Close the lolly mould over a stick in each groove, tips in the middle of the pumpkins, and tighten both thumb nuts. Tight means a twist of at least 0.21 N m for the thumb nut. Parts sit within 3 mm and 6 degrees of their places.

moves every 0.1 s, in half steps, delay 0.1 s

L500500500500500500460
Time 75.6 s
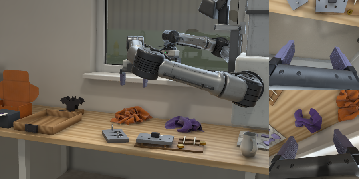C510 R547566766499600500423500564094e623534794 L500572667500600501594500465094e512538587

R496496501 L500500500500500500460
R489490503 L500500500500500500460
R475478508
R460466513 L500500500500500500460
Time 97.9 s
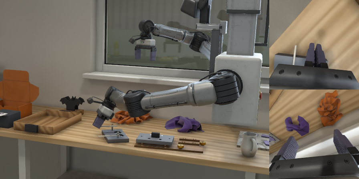C510 R514553777499600500423499564094e592528794 L454635713452587487474500596004e505588643

L500532500
L500524500
L500514500
L500506500
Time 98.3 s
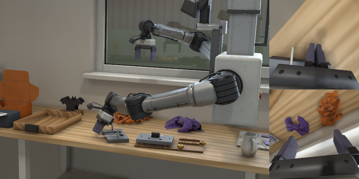C510 R514553777499600500423499564094e592528794 L453641713453587487473500596004e506590644

hold
hold
L500500500500498498521
hold
L500500502500500500500
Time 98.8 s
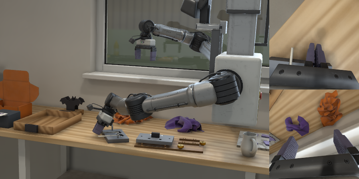C510 R514553777499600500423499564094e592528794 L453642713453587487474500596004e506591644

L500500500
hold
hold
hold
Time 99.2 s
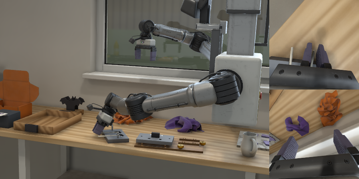C510 R514553777499600500423499564094e592528794 L453642713453587487473500596020e506591644

hold
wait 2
L500486500500500500514
L500466500
L500438500500502500500
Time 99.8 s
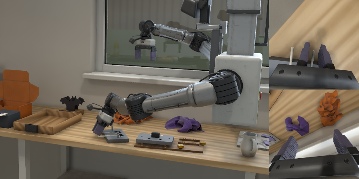C510 R514553777499600500423499564094e592528794 L454642713453587487473500596025e506591644

L504422499500506498500
L517428498504524493500
L533448494507548489500
L550476490509574490500
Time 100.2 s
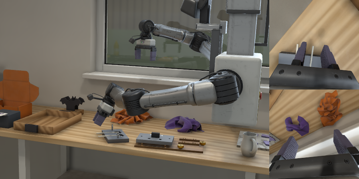C510 R514553777499600500423499564094e592528794 L455628713454588491480499598039e502585640

L565492488508594494500
L573502488505602505500
L576502486502604515500
L576502484492600523500
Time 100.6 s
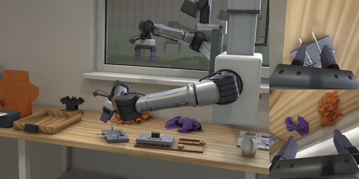C510 R514553777499600500423499564094e592528794 L467624711460589521538495592039e496586620

L575502480481596528500
L573500479471592532500
L573502479465592532500
L571502479465592534500e489452487
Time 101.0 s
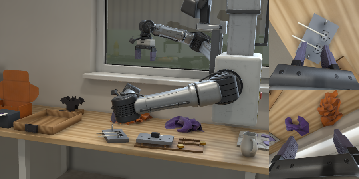C510 R514553777499600500423500564094e592528794 L480624708464586537583512554039e493584608

L574502477465592534500e490448491
L572500477466590535500e492450498
L574500477467590533500e495450505
L572502477462592528500
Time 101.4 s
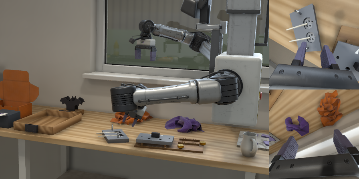C510 R514553777499600500423500564094e592528794 L495624703467586538591540488039e491574606

L574504475457592522500
L575506473450594512500
L577508472442596502500
L573508471442596492500
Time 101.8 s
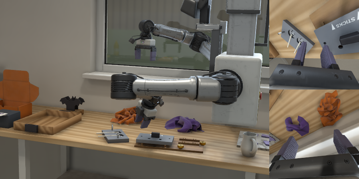C510 R514553777499600500423499564094e592528794 L510625698474591533554542427039e491563610

L570506474449592483500
L555504479462570480500
L536502486475546483500
L518502494488524489500
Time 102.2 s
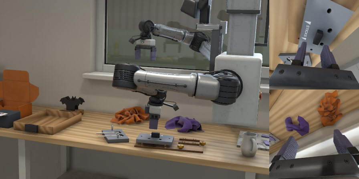C510 R514553777499600500423499564094e592528794 L526626692496600505491505400039e492556620

L506500500
hold
hold
hold
L498514500
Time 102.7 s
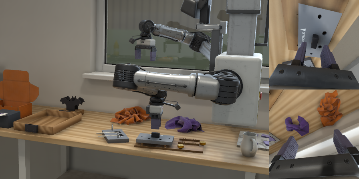C510 R514553777499600500423499564094e592528794 L528627691501600500481500402039e493557621

L499528498
L500536498500500502500
L500534498
L500532500
